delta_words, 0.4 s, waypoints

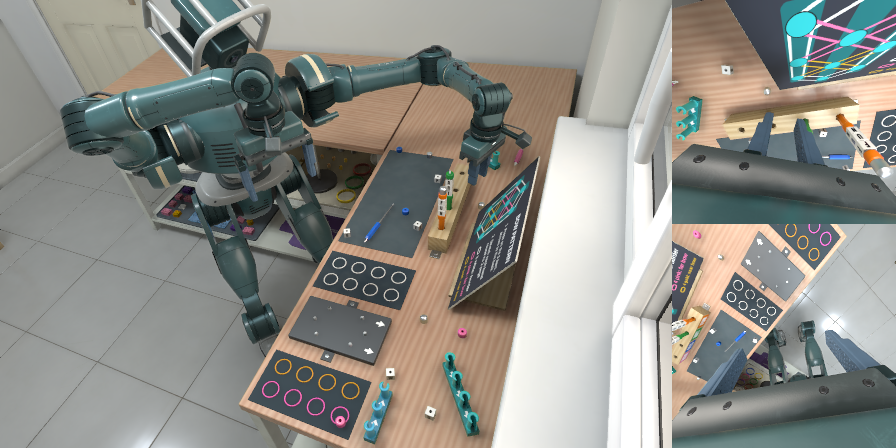R -173 538 688, 0 100 0, -88 0 -47, 110. L 244 740 890, -5 100 5, -73 0 -69, 30. Base. Camera 1638, -9 69 72, 99 13 0

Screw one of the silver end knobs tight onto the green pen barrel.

L right 27 down 94 away 30 tipnear 4 cw 22 tipright 2 B500500500
